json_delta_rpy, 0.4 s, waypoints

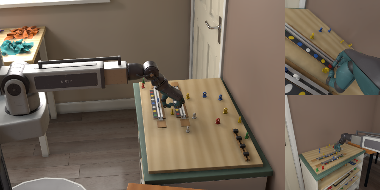R 693 -118 832, -7 3 -100, 97 -25 -7, 1, tips 18 33 104, 19 63 104, 6 36 87, -9 31 78, -18 32 70. Base. Camera 149 -1560 1793, 23 84 -50, 96 -29 -3

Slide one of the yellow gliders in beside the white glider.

{"arm": {"position": {"x": 0.7, "y": 1.6, "z": -5.2}, "rotation": {"roll": -0.2, "pitch": -0.3, "yaw": 0.7}, "grip": 0.02, "thumb": {"thumb_x": 0.0, "thumb_y": -0.3, "thumb_z": 0.8}, "index": {"index_x": -0.4, "index_y": -0.2, "index_z": 0.3}, "middle": {"middle_x": 0.0, "middle_y": 0.3, "middle_z": -0.5}, "ring": {"ring_x": 0.2, "ring_y": -0.1, "ring_z": -0.8}, "little": {"little_x": 0.5, "little_y": 0.4, "little_z": 0.1}}}
